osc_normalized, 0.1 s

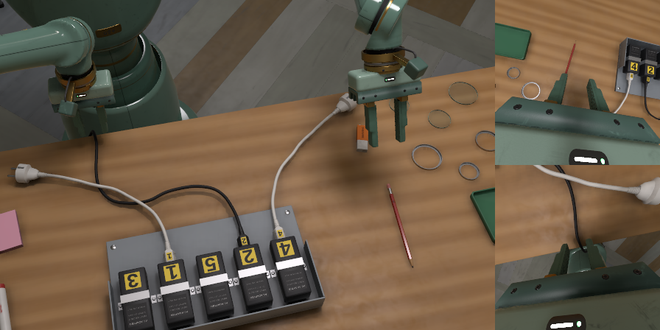R 427 -108 849, 13 -3 -99, -19 -98 1, 32. L 734 349 963, 60 -10 -80, -20 -98 -3, 38. Camera 1150 -121 1768, -48 24 -84, 41 91 2

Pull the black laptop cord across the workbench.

[0.009, -0.004, -0.064, 0.000, 0.002, 0.007, 0.52, 0.000, 0.000, 0.000, 0.000, 0.000, 0.000, 0.31]
